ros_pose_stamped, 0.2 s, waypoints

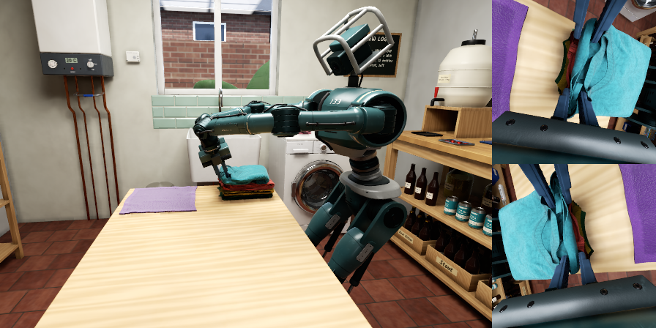R 531 -102 896, -32 31 -89, 94 0 -33, 20. L 530 9 898, -32 -26 -91, -94 0 33, 18. Base. Camera 603 1087 1230, -14 -96 -26, -99 15 1
right_pose: {position: {x: 0.5311, y: -0.1024, z: 0.8956}, orientation: {x: -0.706, y: -0.670, z: 0.006, w: 0.229}}
right_gripper: {position: 0.0198}
left_pose: {position: {x: 0.5298, y: 0.0092, z: 0.8981}, orientation: {x: 0.707, y: -0.675, z: -0.027, w: 0.209}}
left_gripper: {position: 0.0176}
base: {forward: 0.0000, left: 0.0000, turn_left: 0.000}

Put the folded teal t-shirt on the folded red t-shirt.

right_pose: {position: {x: 0.5402, y: -0.1021, z: 0.8988}, orientation: {x: -0.706, y: -0.676, z: -0.013, w: 0.211}}
left_pose: {position: {x: 0.5386, y: 0.0091, z: 0.9020}, orientation: {x: 0.707, y: -0.681, z: -0.007, w: 0.190}}
left_gripper: {position: 0.0191}
base: {forward: 0.0000, left: 0.0002, turn_left: 0.000}
